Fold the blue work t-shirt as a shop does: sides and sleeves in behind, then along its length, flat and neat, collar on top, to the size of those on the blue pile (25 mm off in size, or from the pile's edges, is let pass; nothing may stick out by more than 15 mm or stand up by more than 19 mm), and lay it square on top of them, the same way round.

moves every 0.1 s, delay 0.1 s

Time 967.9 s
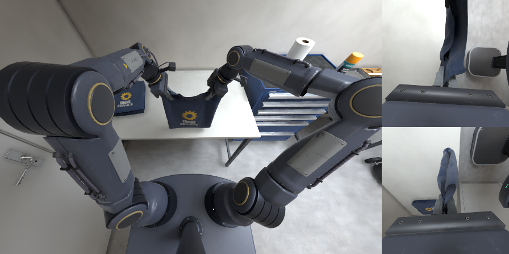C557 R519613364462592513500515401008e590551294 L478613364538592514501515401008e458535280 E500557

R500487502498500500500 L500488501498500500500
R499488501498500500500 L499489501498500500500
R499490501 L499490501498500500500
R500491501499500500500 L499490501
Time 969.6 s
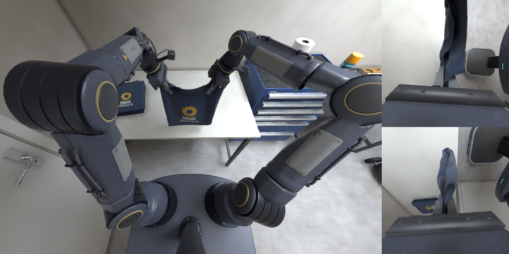C557 R519606365462592510501511401008e588551296 L478606365537592510500511401008e459535282 E500557

hold
hold
R499499495 L499499496
R499498492 L499499493e503500497
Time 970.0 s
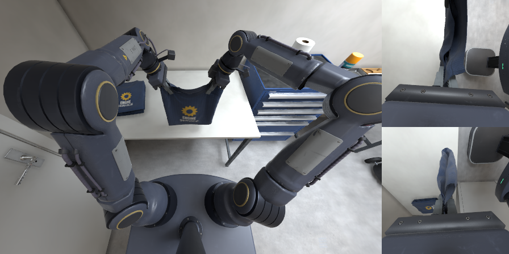C557 R519606365462592510501511401008e588551296 L478606365537592510500511401008e459535282 E500557

R500498489 L499498489e505499494
R500498487 L500498487e504498491
R500497485 L500497485e500497489
R499497484 L500498484e501497488
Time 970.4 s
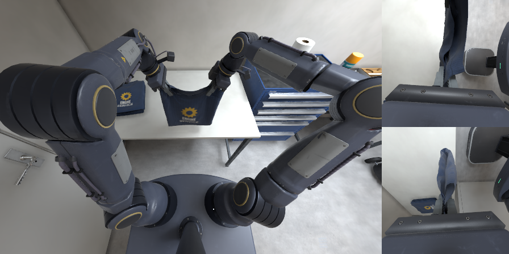C557 R519605361462592510501511401008e588550293 L478605361538592510500511401008e460534278 E500557

R500497483 L500497482e504497487
R500497481 L500497481e502496485
R500497479 L500497480e501496484
R499496479 L499497479e504497484
